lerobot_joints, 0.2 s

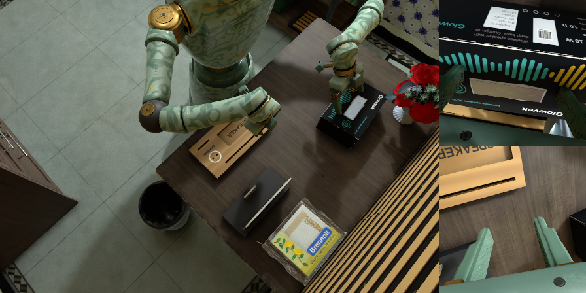R joints 103 41 -75 102 137 -112 87, 526 -144 913, -5 25 -97, -20 94 26, 50. L joints 88 36 -71 111 94 -122 120, 590 163 854, 44 9 -89, -21 98 0, 110. Torso joints 178. Base. Camera 850 -461 1857, -34 15 -93, 55 83 -6
{"right_j1.pos": 103.3, "right_j2.pos": 41.4, "right_j3.pos": -74.9, "right_j4.pos": 102.5, "right_j5.pos": 136.6, "right_j6.pos": -111.9, "right_j7.pos": 86.5, "right_grip.pos": 45, "left_j1.pos": 88.4, "left_j2.pos": 35.9, "left_j3.pos": -70.7, "left_j4.pos": 110.8, "left_j5.pos": 94.1, "left_j6.pos": -121.7, "left_j7.pos": 119.9, "left_grip.pos": 100, "t1.pos": 178.4, "forward.pos": 0.0, "left.pos": 0.0, "turn_left.pos": 0.0}

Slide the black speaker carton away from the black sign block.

{"right_j1.pos": 103.4, "right_j2.pos": 41.2, "right_j3.pos": -75.0, "right_j4.pos": 102.4, "right_j5.pos": 136.7, "right_j6.pos": -112.0, "right_j7.pos": 86.7, "right_grip.pos": 45, "left_j1.pos": 87.8, "left_j2.pos": 43.3, "left_j3.pos": -70.4, "left_j4.pos": 117.5, "left_j5.pos": 100.4, "left_j6.pos": -121.6, "left_j7.pos": 121.0, "left_grip.pos": 100, "t1.pos": 178.0, "forward.pos": 0.1, "left.pos": -0.1, "turn_left.pos": 0.0}
